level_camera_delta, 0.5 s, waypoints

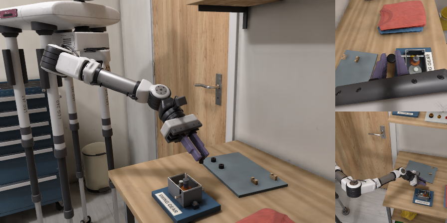R 83 300 679, 51 60 -62, -77 0 -64, 19. Base. Camera 428, -1 25 97, 100 3 0

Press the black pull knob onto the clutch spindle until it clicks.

R479498491500503500481 B500500500
